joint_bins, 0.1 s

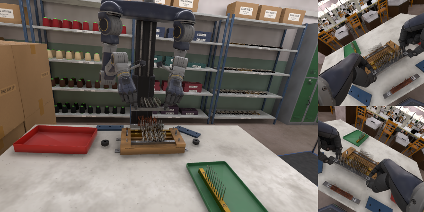R joints -51 -5 33 119 6 -75 20, 402 -70 139, -2 26 -96, 100 9 0, 2, tips 15 35 124, 16 61 125, 7 44 64, -10 41 57, -22 41 51. L joints 27 -6 -39 119 4 -75 12, 400 73 139, -2 -26 -97, -100 8 0, 4, tips 16 -32 124, 17 -58 126, 6 -45 63, -10 -42 56, -22 -42 51. Torso joints 711. Base. Camera 1179 -99 417, -93 17 -33, 15 99 8

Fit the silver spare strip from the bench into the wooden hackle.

136 148 132 112 126 126 112 0 128 128 128 128 128 128 128 128 128 128 128 128 128 128 128 125 149 127 113 136 128 137 0 128 128 128 128 128 128 128 128 128 128 128 128 128 128 128 128 128 128 128
